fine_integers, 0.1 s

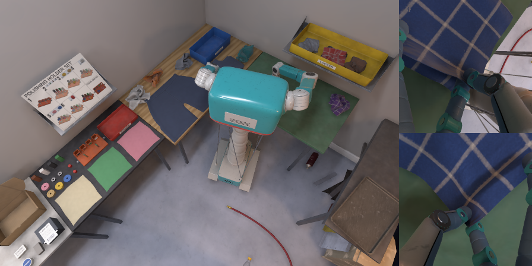R 503 -135 841, 8 0 -100, 31 95 2, 0, tips 0 0 123, 75 0 122, 0 7 128, -85 0 118. L 262 -56 838, -18 -50 -85, -30 -79 53, 0, tips 0 7 125, 75 0 122, 0 -2 126, -75 0 122. Base. Camera -792 -85 2350, 40 22 -89, 35 -93 -8
50344,-13540,84101,4837,30239,154,0,0,-41,12258,7515,0,12179,0,660,12796,-8506,0,11750,26190,-5602,83761,25417,-4645,-1248,0,0,659,12516,7518,0,12159,0,-194,12608,-7528,0,12157,0,0,0

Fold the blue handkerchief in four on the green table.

50299,-13504,84001,4814,30238,138,0,0,1073,11558,7492,0,12190,0,-1987,11343,-8560,0,11741,26167,-5575,83618,25419,-4645,-1253,0,0,-986,11557,7486,0,12173,0,2093,11278,-7496,0,12171,5,0,-4
